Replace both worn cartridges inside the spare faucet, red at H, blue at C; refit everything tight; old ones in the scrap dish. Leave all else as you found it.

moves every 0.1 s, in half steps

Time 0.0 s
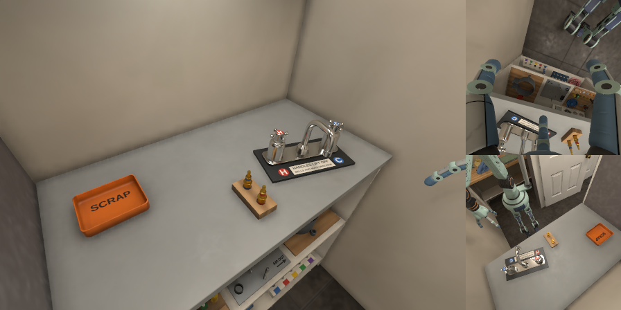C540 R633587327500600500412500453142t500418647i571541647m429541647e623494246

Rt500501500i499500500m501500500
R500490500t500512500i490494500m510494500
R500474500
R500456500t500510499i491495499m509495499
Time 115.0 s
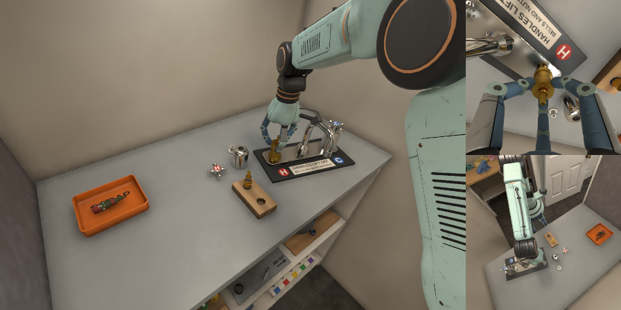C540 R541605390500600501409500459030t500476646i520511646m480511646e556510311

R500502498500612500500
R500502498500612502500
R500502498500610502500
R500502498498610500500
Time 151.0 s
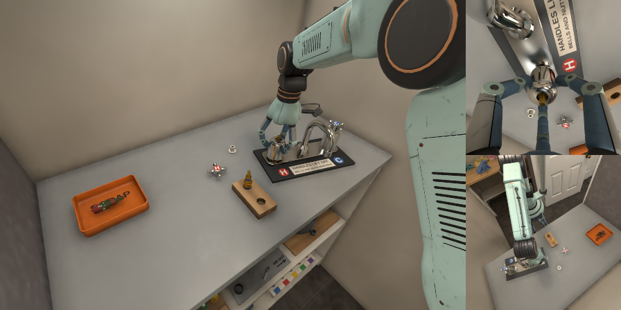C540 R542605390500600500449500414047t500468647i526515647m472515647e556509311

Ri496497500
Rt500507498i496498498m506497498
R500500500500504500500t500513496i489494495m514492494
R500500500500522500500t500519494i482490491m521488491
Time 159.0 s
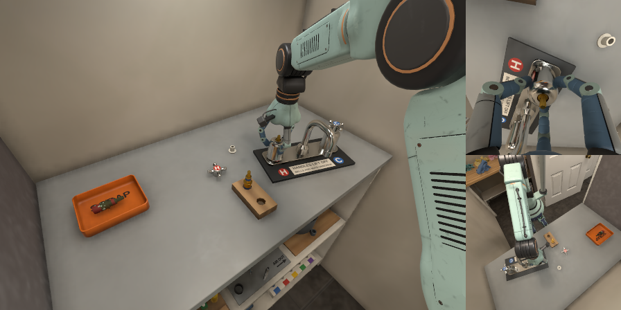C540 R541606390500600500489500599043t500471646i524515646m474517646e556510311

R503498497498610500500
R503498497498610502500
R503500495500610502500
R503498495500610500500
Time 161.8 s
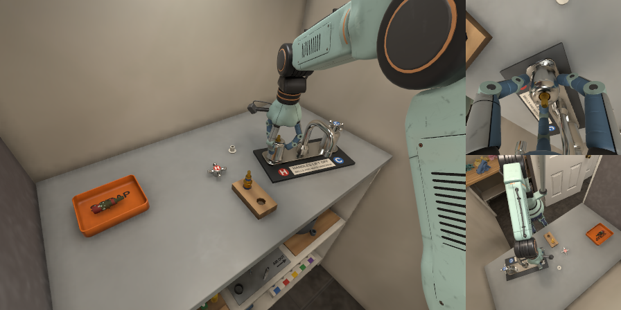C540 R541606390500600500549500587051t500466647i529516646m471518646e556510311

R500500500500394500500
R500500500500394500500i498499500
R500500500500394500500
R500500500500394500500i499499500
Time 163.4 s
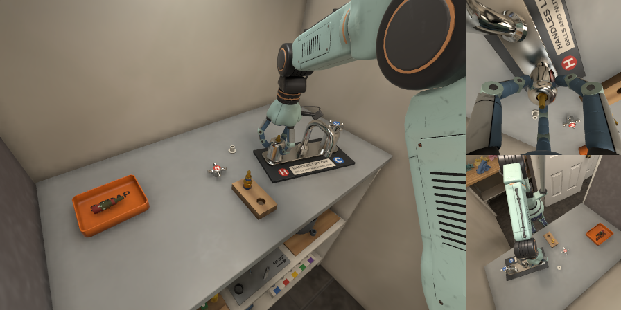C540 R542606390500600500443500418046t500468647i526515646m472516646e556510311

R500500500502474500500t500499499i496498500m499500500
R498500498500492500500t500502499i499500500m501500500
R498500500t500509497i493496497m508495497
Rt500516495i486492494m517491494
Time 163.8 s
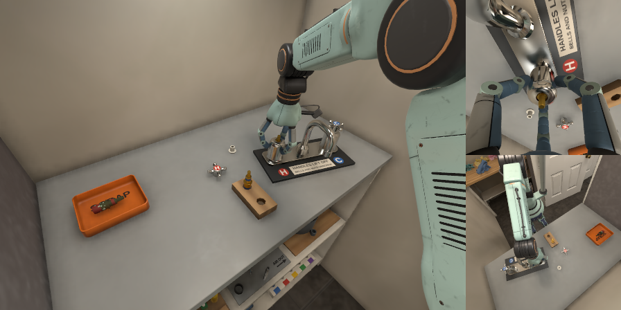C540 R542606390500600500449500414044t500468647i524514646m473516646e556510311

R500500500500504500500t500522492i478487489m523486489
R500500500500522500500t500529487i470482481m531481482
R500498500500546500500i469482480m531480481
R498498500500574500500t500529486
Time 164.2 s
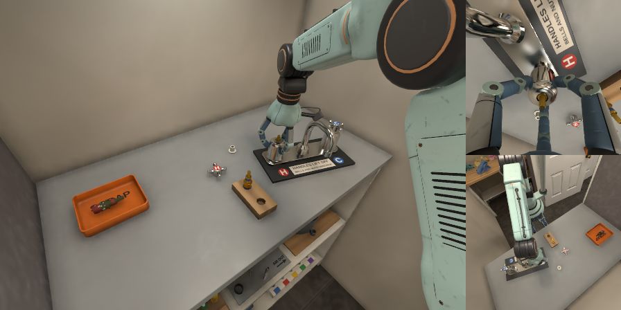C540 R541606390500600500430500429042t500470646i524513646m475516646e556510311

R498498498500596500500
R500498498500606500500m530479481
R500498500500608500500
R500498500500608500500
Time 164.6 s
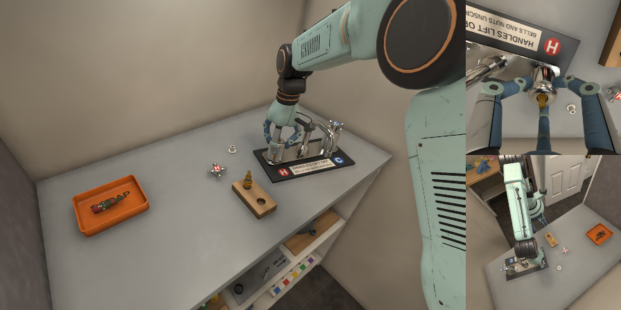C540 R541606390500600501400500500042t500470646i523514645m475516646e556509310

R500498498500608500500
R502498498500608502500
R502498498498608502500
R502498498498608500500t500527487i469481480m530477480
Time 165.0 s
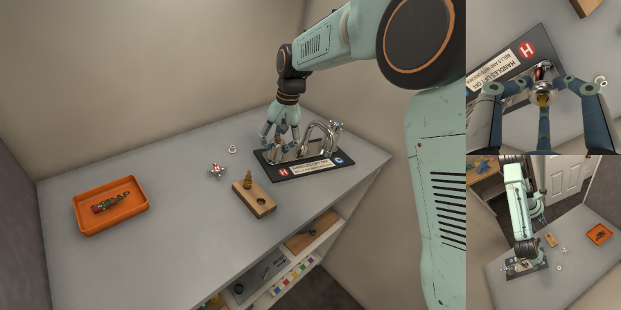C540 R541607390500600500431500572042t500471646i524514646m475517646e556510311

R502498498500608500500
R503498497500606500500
R503498497498610500500
R503498497498608500500
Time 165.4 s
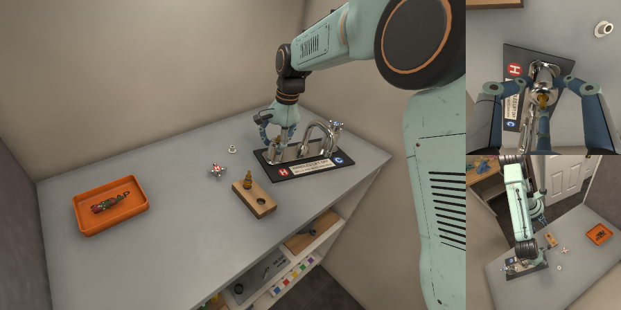C540 R541607390500600500505500600042t500471646i524514646m475516646e555510311

R503498497500608500500
R503498495500608500500
R503498495500606502500
R503498495500608502500t500527488m529476481
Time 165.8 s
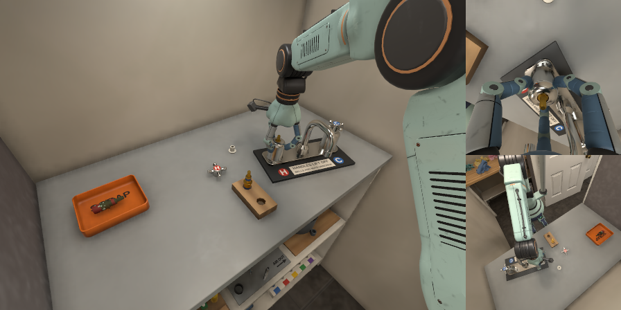C540 R541607391500600500576500566042t500471646i524514646m476516645e556510311

R501498494498604500500
R501498494498586500500
R501498494500564500500
R499498494500544500500
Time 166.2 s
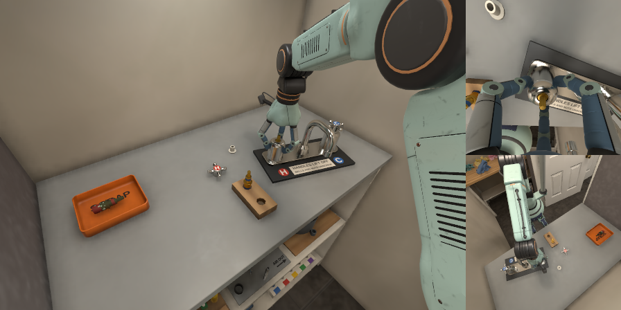C540 R542607391500600500599500513042t500470646i524513646m476516645e556510311

R499498494500532500500
R499498494500526500500t500528487i467482480m528475481
R499498494498526500500
R499498494498526502500
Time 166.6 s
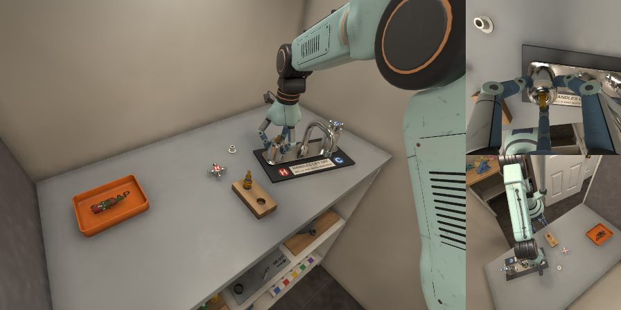C540 R542607390500600500600500492042t500470646i524513646m476516646e556510311

R499498494500526502500
R499498494500526500500
R499498496500526500500
R499498496500526500500i467483479m526475481
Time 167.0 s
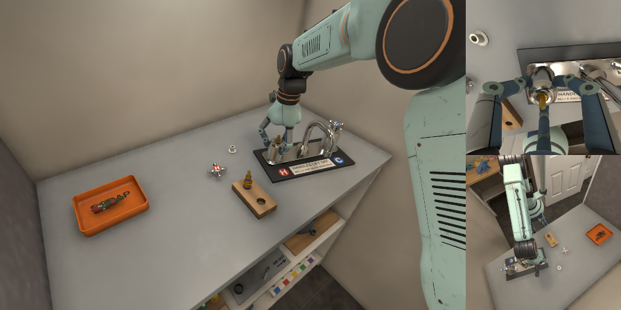C540 R542607390500600500596500473042t500470646i525513646m476516645e556510311

R499498496500526500500
R497498495498526500500
R497498495498526500500
R499498496500528500500
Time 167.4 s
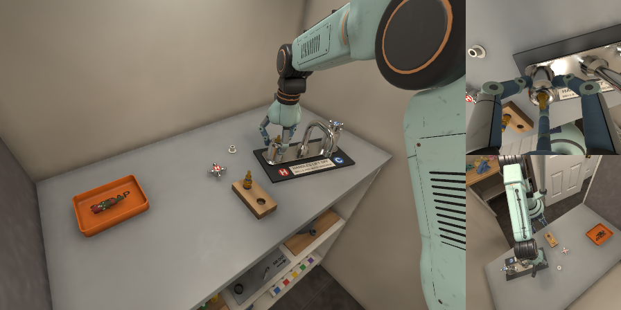C540 R542607390500600500589500455042t500470646i525512646m476516645e556510311

R499498496500526500500i466484479m526474481
R499498496500520500500
R499498496500514500500
R497498495500510500500i466485479m525473481
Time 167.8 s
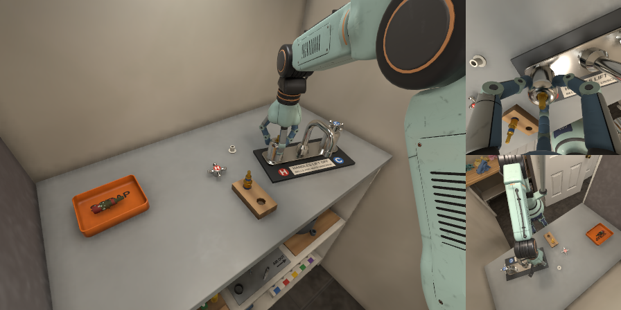C540 R542607390500600500582500443042t500470646i525512646m476516645e556510311

R497498497498510500500
R498498498498510502500
R498498498500510502500
R498500500500498498500i465487480m524471481
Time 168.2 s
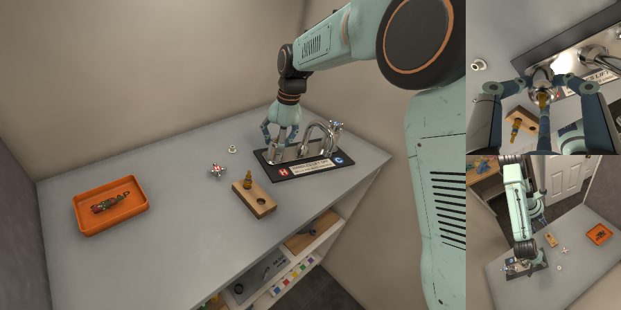C540 R542607390500600500580500439042t500470646i526511646m477517645e556510311

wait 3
Ri465488479m524470480
Rt500518494i478491490m518482490
R498500498500500502500t500503499i496498499m503496499
Rt500498500i501501500m499501500
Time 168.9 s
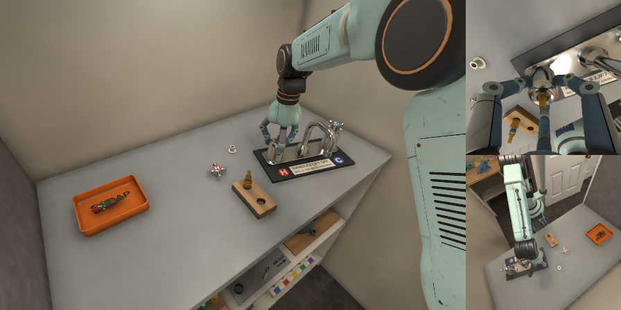C540 R542607390500600500581500442043t500469647i526512646m476517646e556510311

Rt500497500i503502500m497501500
R498492500500502500500t500497500m496501500
R500472500
R500452500t500499500
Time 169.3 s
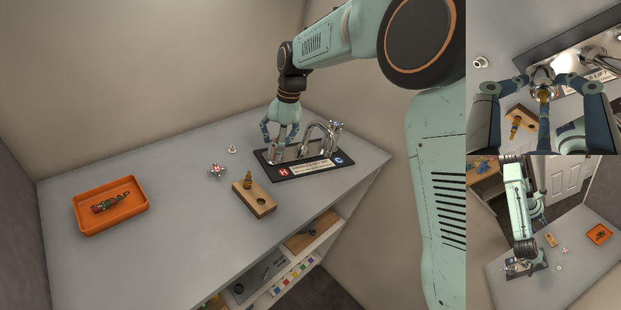C540 R541604390500600500581500441050t500465647i529514646m473518646e556509310

R500440498i501501500
R496438501500494500500t500510500i491498501m506494501
R487446505500482500500t500505499i493499499m504495499
R467462511500466500500t500502500i498501500m500498500
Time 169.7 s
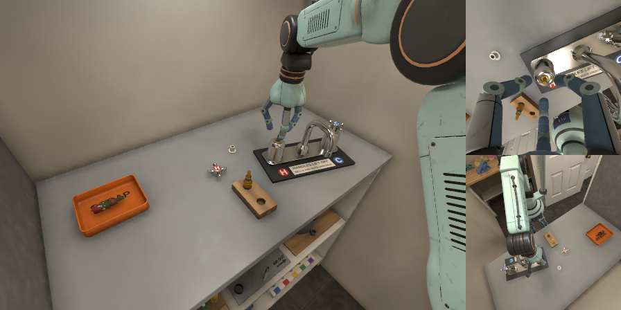C540 R541592390500600500583500444043t500470647i526514647m474516647e556507307

R437486519500448500500t500505500i496498500m504497500
R412508528500430500500t500504501m503498501
R401526532500414500500t500505500
R405540531500412500500t500505498i495497498m505497498
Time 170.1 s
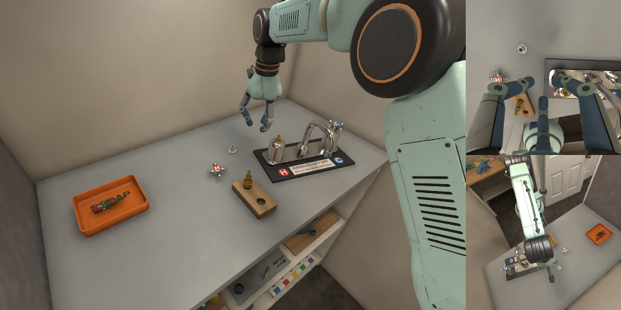C540 R523592396500600500600500494033t500475647i521512647m478513647e549515314

R412554528500424500500t500515494i482490491m518490491
R429558524500442502500t500503499i496498499m504498499
R460550514500462502500t500496502i505503502m497502502
R487534505502480502500
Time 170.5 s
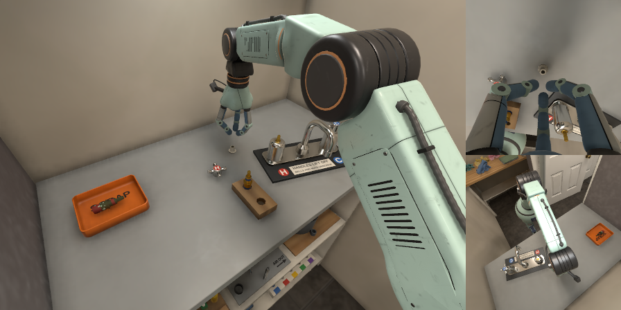C540 R508603401500600499592500538019t500481645i514508644m485509644e542526322

R498520502502492500500
R500510500
R500504500500500500500m499501501
hold
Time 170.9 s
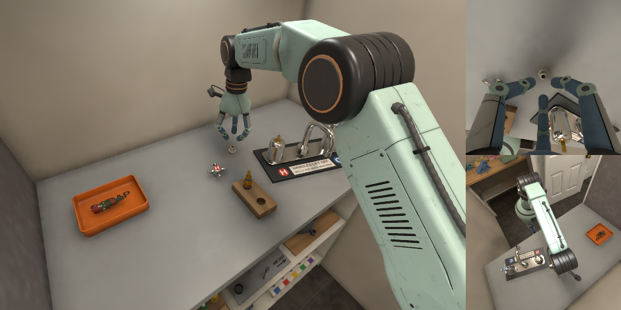C540 R508606401500600500591500542030t500477646i520512646m480511646e541527322

hold
R498518500
R498538502
R498548502
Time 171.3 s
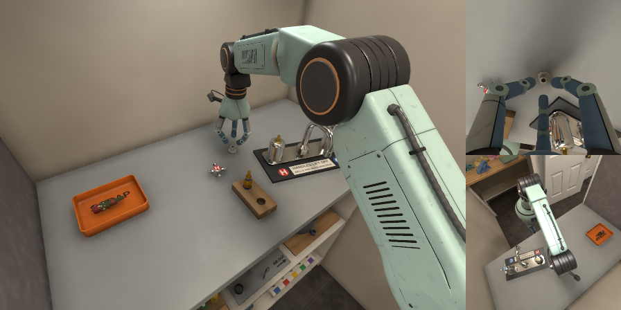C540 R507611401500600500591500542030t500477646i520512646m480512647e541528323

R498546500502500500500
R500536500
R500522500t500505500i497498501m505497500
R500510500
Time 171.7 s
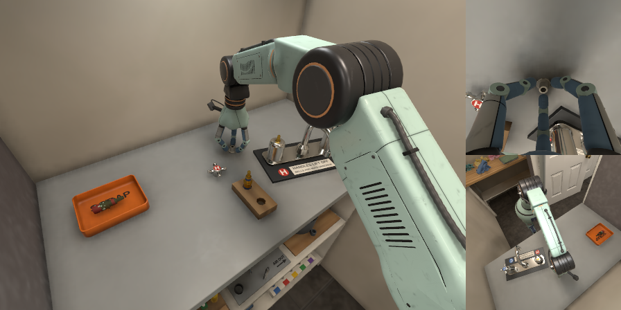C540 R507618401500600500591500542026t500479647i519511647m482511647e540530324

R500504500t500505500i496498500m505497500
Rt500505500i495497500m505497500
Rt500505500i495497500m505497500
Rt500505500i495497500m505497500
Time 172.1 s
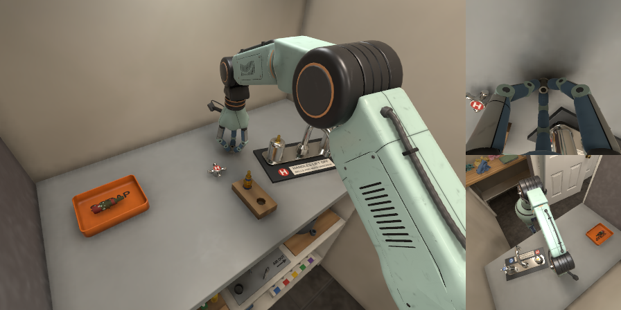C540 R507618401500600500591500542014t500486647i514508647m488507647e540530324

Rt500505500i495497500m505497500
Rt500501500i498499499m502499499
Rt500506496i490494494m510494494
Rt500513493i483490489m517490488
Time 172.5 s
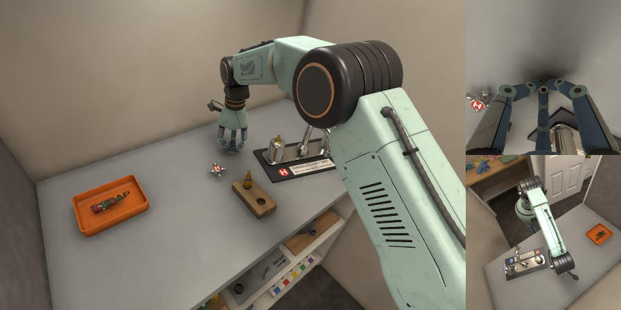C540 R507618401500600500591500542010t500487646i512507647m490506647e540530324

Rt500517490i478488485m522487484
Rm521488485
Ri479489486m520488486
R500498500
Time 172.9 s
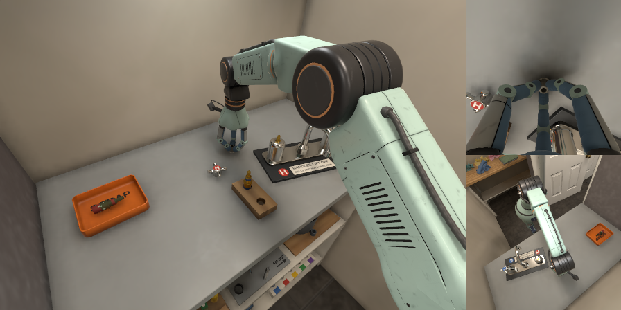C540 R507618401500600500591500542008t500488646i512507646m490506646e540530324

R500482500500498500500
R502464498500494500500
R517446496500482500500
R535436489500472500500
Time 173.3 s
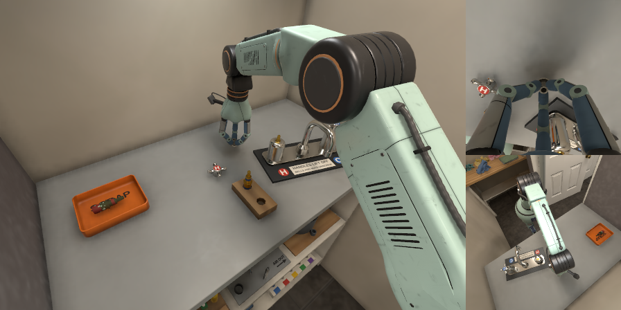C540 R510609400500600501586500550008t500488646i511507646m490506646e542527323

R552430485500466500500
R563432481498466500500
R568436478498466500500
R572440477500466500500
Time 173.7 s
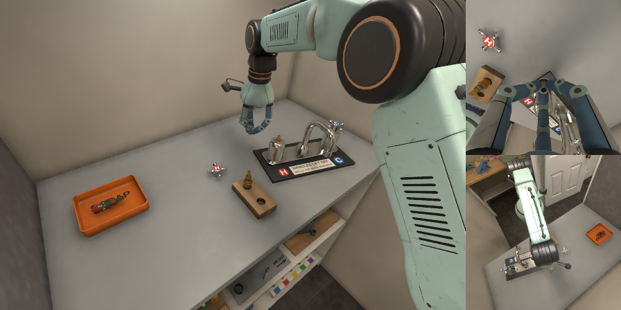C540 R524595396499600500571500571008t500488646i511507646m490506646e549516315

R577448475500466500500
R577456475498466500500
R566474479498464498500
R550492484500466498500
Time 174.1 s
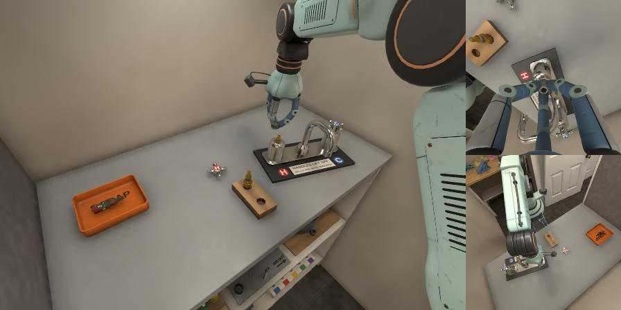C540 R539587391500600500550500587008t500488646i511507646m490506646e556508308

R528508492500474500500
R513516499498484500500
R502516500498492498500
R500510500
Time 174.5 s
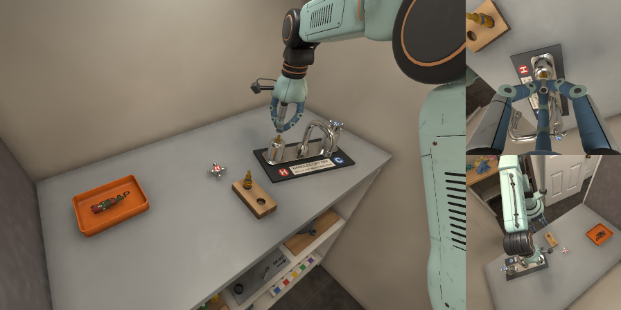C540 R542590390500600500540500592008t500488646i511507646m490506646e557507307

R500504500500500500500
hold
Ri480488486
hold
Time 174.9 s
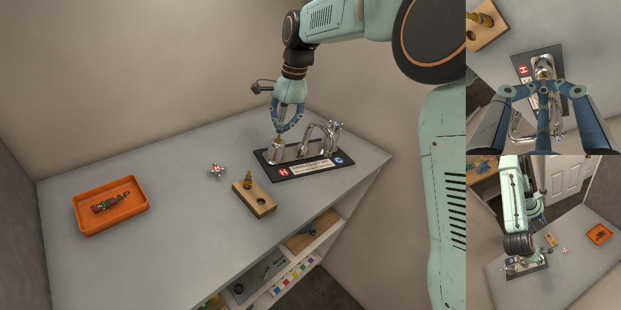C540 R542590391500600500540500592008t500488646i512506646m490506646e557507307

hold
R500502500
R498508500
R498510500
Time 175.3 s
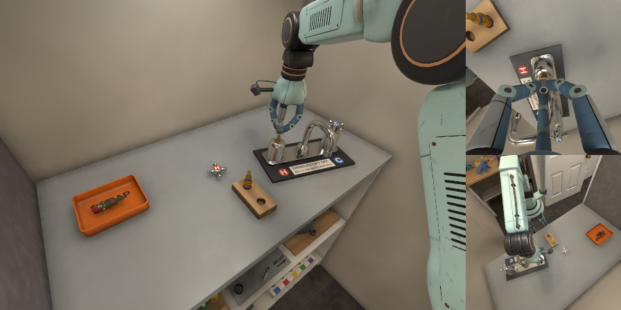C540 R542591390500600500540500592008t500488646i512506646m490506646e557507307

R498510500
R500510500
R500510500
R500510500502500500500
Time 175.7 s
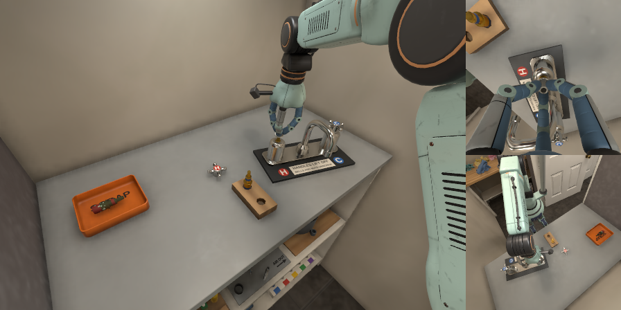C540 R541593390500600500540500592008t500488646i512506646m490506646e557507308

R500510500
R500510500
R500514500
R500518500
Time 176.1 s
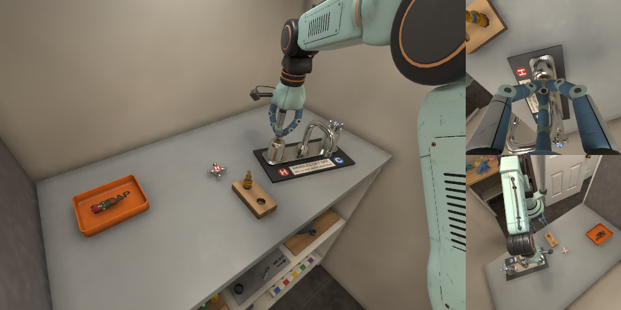C540 R542595390500600501540499592008t500488646i511506646m490506646e557507308

R500520500
R500518502
R500518502
R498520500
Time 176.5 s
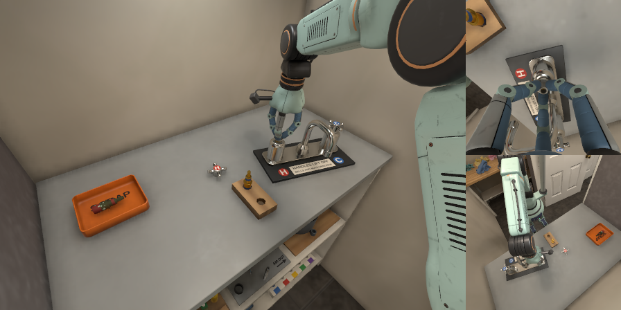C540 R542597390500600501540499592008t500488646i511506646m490506646e556508308

R498520500i481489487
R500518502
R500518502
R500522502
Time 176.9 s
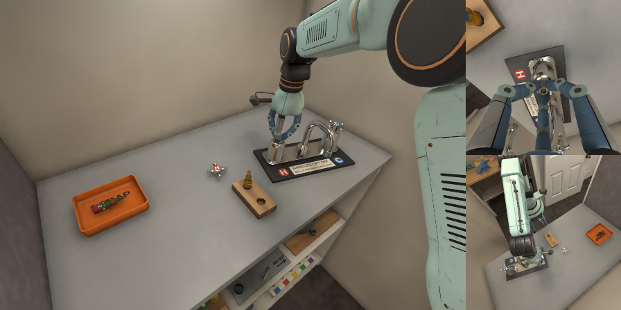C540 R542598390500600501540499592008t500487646i511506645m490505645e556508309

R500502502
hold
hold
hold
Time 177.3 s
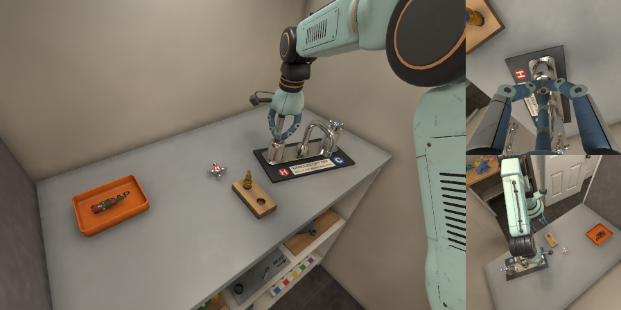C540 R542598390500600501540500592008t500487646i511506645m490505646e556508309

hold
hold
R500500500
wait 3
Rt500515492i481490488
Rt500507496i490495495m510494494
R498502500498498500500t500499500i500500501m500500501
Rt500498500i502501500m498501500
R500498500t500496500i504502500m497502500
